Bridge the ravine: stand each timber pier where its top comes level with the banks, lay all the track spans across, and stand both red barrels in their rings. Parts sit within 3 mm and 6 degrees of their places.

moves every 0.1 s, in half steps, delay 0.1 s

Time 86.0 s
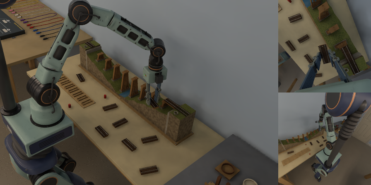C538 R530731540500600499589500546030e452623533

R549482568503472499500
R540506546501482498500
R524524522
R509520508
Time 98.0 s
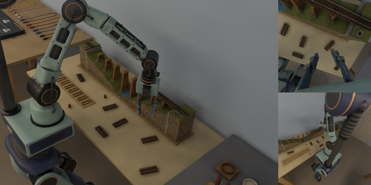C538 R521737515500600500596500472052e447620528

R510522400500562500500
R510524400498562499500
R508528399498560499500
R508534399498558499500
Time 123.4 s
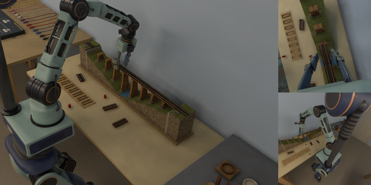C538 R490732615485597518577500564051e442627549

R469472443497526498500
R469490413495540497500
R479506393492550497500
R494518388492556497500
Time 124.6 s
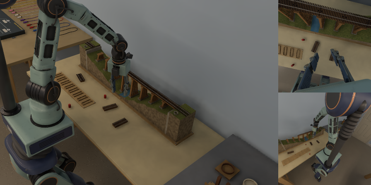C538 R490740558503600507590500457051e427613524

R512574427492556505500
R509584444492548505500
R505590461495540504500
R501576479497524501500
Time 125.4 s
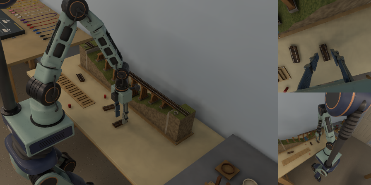C538 R492767542500600500560500420051e444623540

hold
R499518497
R498532496
R499530497
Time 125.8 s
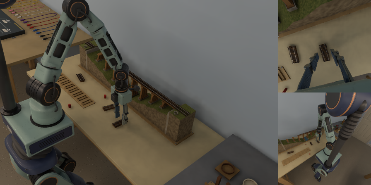C538 R492769542500600500560500420051e445624540

R500516500
R500506500
hold
hold
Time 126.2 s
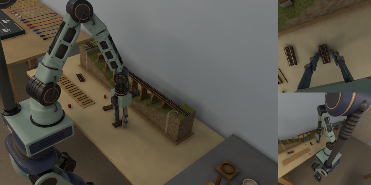C538 R492772542500600500561500420051e449626541

R500500500500500500460
R500500500500500500460
R500500500500500500460
R500500500500500500460
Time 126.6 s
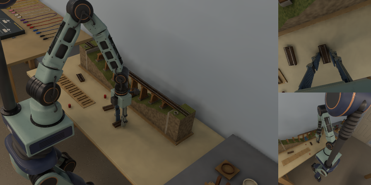C538 R492772541500600500560500420033e449626541

hold
hold
hold
hold
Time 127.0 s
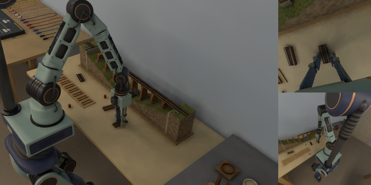C538 R492772541500600500560500420030e449626541

R500476500
R500450504500502500500
R492428524500512500500
R488422546500522500500
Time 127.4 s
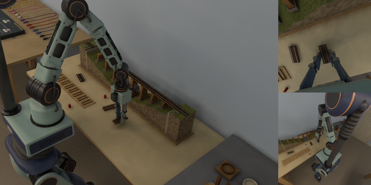C538 R492765542500600500559500419030e445623540

R481426573499532502500
R473438589499540502500
R470448594500546500500
R466454592500550500500e450498516
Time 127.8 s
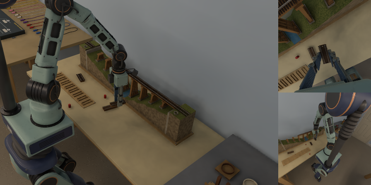C538 R487750558500600500537499407030e430618539

R465458594502552501500e456504522
R465462598502554501500
R466464597503556499500
R468464598503558499500
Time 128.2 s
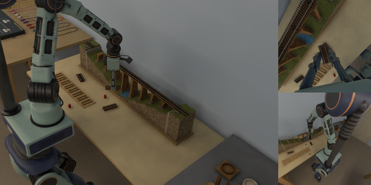C538 R480741579500600500498500400030e420618543

R470464594502556501500
R470462597502556501500
R475464597500552500500
R480466596502550501500
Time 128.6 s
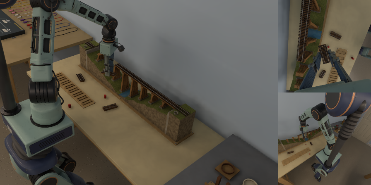C538 R473733599500600500458500409030e413622550

R487468600502548501500e480538558
R496472601503542499500
R514484596501536498500
R528498581502528501500
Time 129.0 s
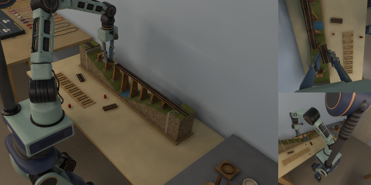C538 R472727621500600499430500428030e409630563

R526516554502516501500
R517528525
R509522508
hold
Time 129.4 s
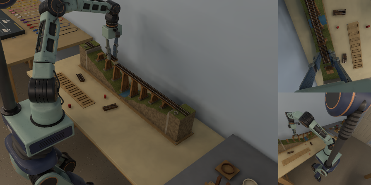C538 R476730631500600499423499436030e414639573

hold
hold
R501506498
R502514497
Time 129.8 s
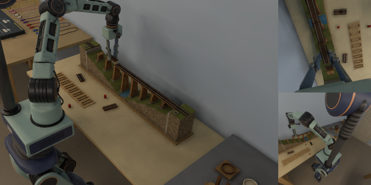C538 R477730631500600500423500436030e414640573

R502520497
R502520497
R502518497
R501514498
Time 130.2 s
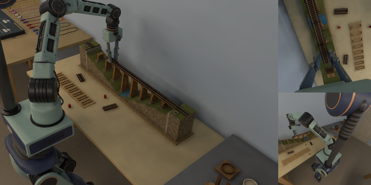C538 R477735630500600500423500436030e415641574

hold
hold
R500502500500500500522
hold
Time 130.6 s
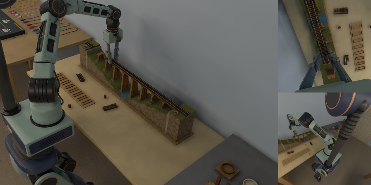C538 R477736630500600500423500436031e415641574

R500502500
hold
hold
hold
R500478500
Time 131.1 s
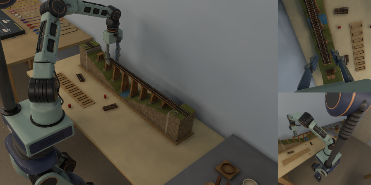C538 R477736630500600500423500436052e415641574

R499458494500498500500
R501454468500486500500
R501468434500474500500
R504486406500462500500e491446438
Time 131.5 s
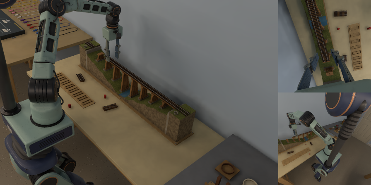C538 R477729627500600500426500433052e414637570

R504500392500452500500e496446431
R500512390499444502500
R500518394497440501500
R501526404498440499500
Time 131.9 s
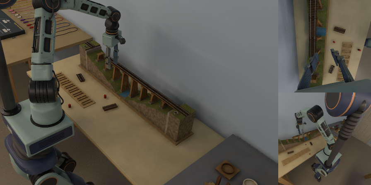C538 R477729606500600501453501412052e414625555

R502534409498440499500
R501546416497442501500
R502562421497440501500
R501576434498442499500
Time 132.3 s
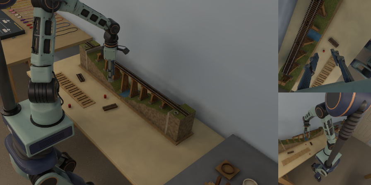C538 R477736586500600501496501400052e417618543

R500586446498446499500
R500592462497452501500
R500592477499460502500
R500576488500476500500
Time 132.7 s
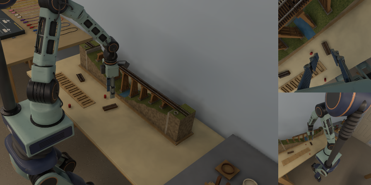C538 R477754574500600500536500407052e425620546

R500552496501490498500e520522532
R500526500
hold
hold
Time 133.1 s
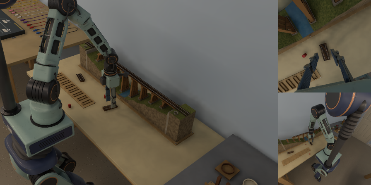C538 R477767572500600500547500412052e430625552

hold
hold
R498518499
R498534496
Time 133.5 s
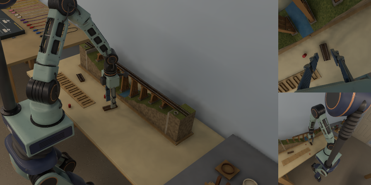C538 R477766572500600500546500411052e430625552

R499530497
R499516497
R500506500
hold
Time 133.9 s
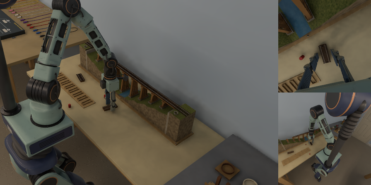C538 R477772572500600500546500411052e433628555

hold
R500500500500500500460
R500500500500500500460
R500500500500500500460
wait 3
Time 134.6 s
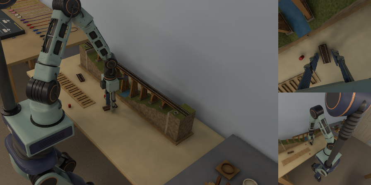C538 R477772572500600500546500411049e434628555

R500500500500500500460
R500500500500500500467
hold
hold
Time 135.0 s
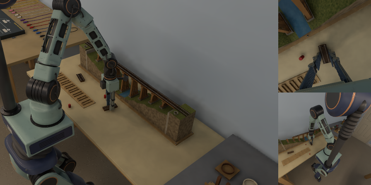C538 R477772572500600500546500411030e434628555

hold
hold
R500474500
R498446503500498500500
R492424524500482500500
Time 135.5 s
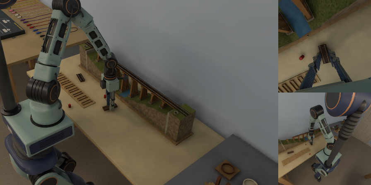C538 R477770572500600500546500411030e433627554

R486418550498462499500
R476424572497448501500
R470432587499440502500
R466444589500436500500
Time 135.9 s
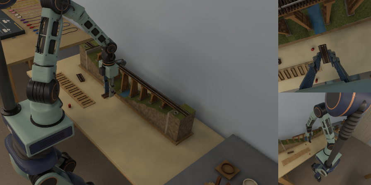C538 R474754581500600500566500425030e424620546

R466454585500436500500
R467458583500434500500
R468462582500436500500
R468462582502434501500
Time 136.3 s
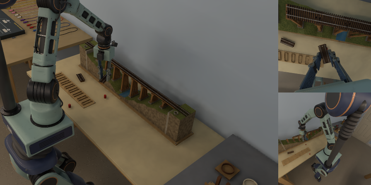C538 R467743600500600499594500465030e421620547

R469464580502436501500e497512524
R474462583502436501500e497516531
R476462588500436500500
R485462592500438500500
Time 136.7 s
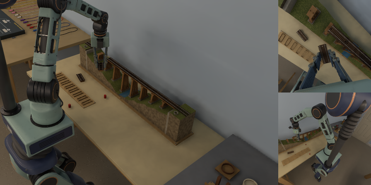C538 R461734618500600500599500514030e421623552

R494464600500440500500
R511476596502448501500
R526490587502458501500
R528510557503474499500
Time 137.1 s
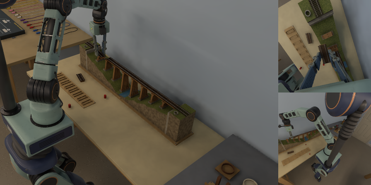C538 R459727638500600499584501555030e424631563

R518526528
R508518510
hold
R500500500500500500500
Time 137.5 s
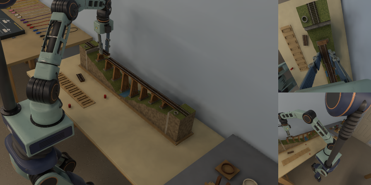C538 R464730646500600500577500564030e429638569

R501500498
hold
hold
hold
R499506502
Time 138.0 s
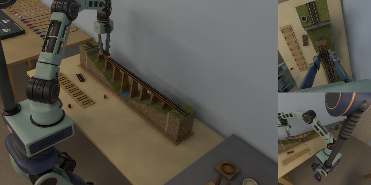C538 R464730646500600500577500564030e429638569

R496512502500502500500
R496518502
R500518500
R501518498
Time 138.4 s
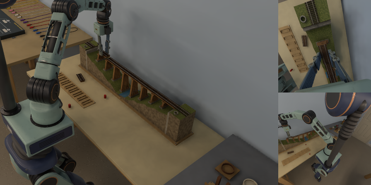C538 R463733647500600500577500563030e429639570

R502514497
R501508498
hold
hold
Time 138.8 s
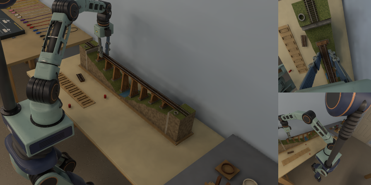C538 R464735646500600500577500564030e429639570

R502502501500500500522
hold
hold
hold
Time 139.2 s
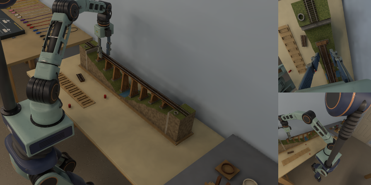C538 R464736646500600500577500564049e429639570

hold
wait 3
R500480500
R497460498
R482456484500502500500
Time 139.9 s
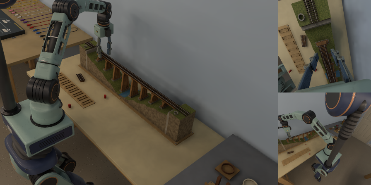C538 R464734646500600500577500564052e429639570

R460466470500506500500
R433488456500508500500
R415508452498510499500e451458458
R411526466498512499500e452474475
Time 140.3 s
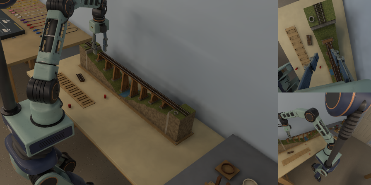C538 R456728641500600501579500561052e424631563

R411540485499512502500e459490491
R423556506499512502500
R437570518499512502500
R449586518499512502500
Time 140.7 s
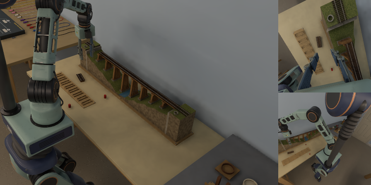C538 R437736637500600500585500553052e415628560

R463592510500512500500
R476592504500510500500
R486588500502508501500
R494572499502506501500
